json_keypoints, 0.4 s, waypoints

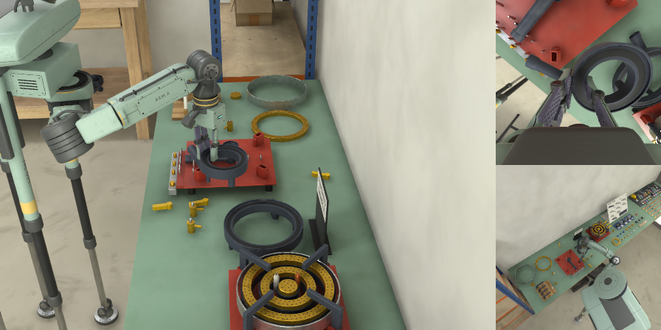R 652 -95 160, 0 0 -100, 91 -41 0, 22. Base. Camera 1028 -1371 1005, -17 81 -56, 98 20 -1
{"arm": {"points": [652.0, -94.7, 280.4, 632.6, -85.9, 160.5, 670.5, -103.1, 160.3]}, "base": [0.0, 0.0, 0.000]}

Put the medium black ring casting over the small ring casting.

{"arm": {"points": [644.7, -39.8, 283.6, 634.6, -41.2, 163.6, 654.9, -39.0, 163.6]}}
